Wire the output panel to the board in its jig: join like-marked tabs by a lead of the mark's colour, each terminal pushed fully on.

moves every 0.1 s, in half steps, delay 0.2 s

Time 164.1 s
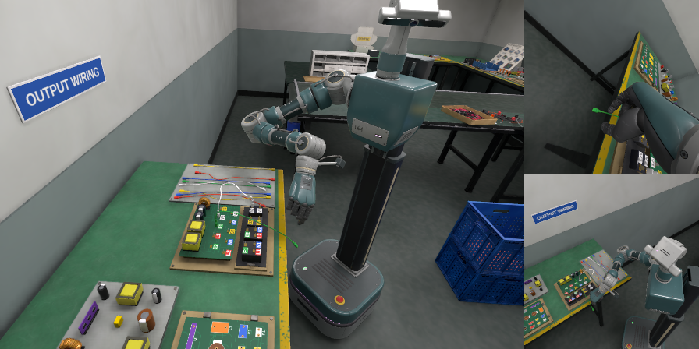C532 R536645412484599501495501400009t515530625i516564626m506543574r490540566l478539560e501611504

R499560460493508508500
R496554472495506506500
R497544487
R498532497
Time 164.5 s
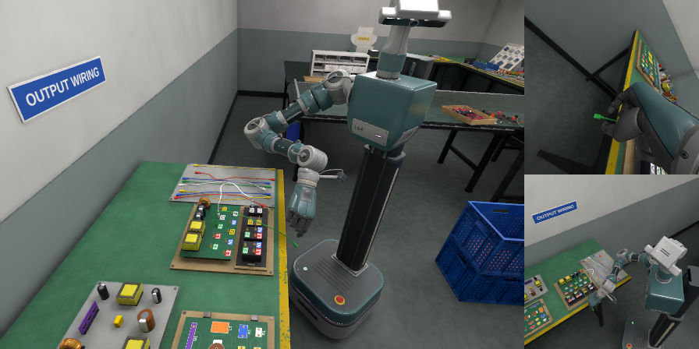C532 R535655405480598498491497400009t515529625i516564626m506543574r490540566l478539560e506618501

R497516500
hold
hold
hold
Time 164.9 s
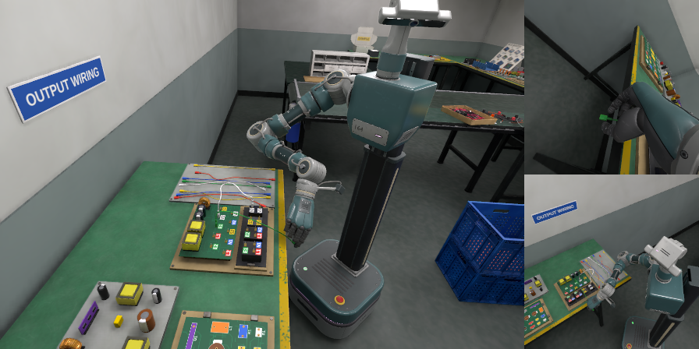C532 R534661404479598497490495401009t515529625i516564626m506543574r490540566l478539560e507619502

R502510499498502501500
R499520498
R500516500
hold
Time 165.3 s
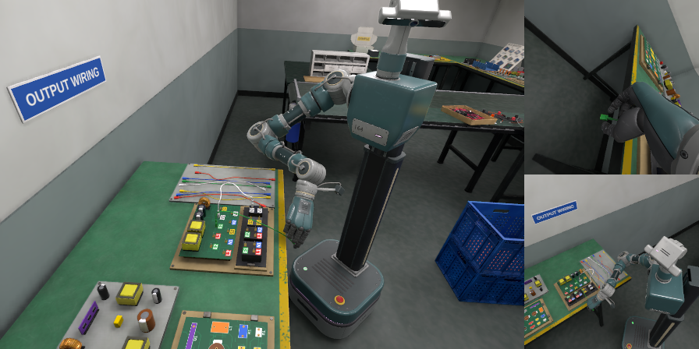C532 R534663403479598497489494401009t515529625i516564626m506543574r490540566l478539560e507620502

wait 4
R500498497
hold
hold
hold
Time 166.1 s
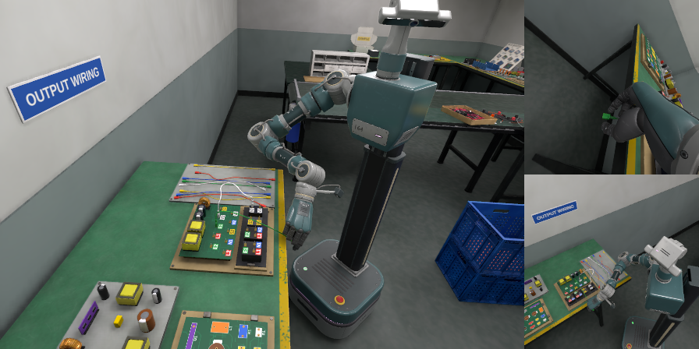C532 R534663403479598497489494401009t515529625i516564626m506543574r490540566l478539560e508621502

R502502499t500506500i500495500
R500504500
Rt499506500i500494500
Rt500505500i501494500
Rt500505500i501494500
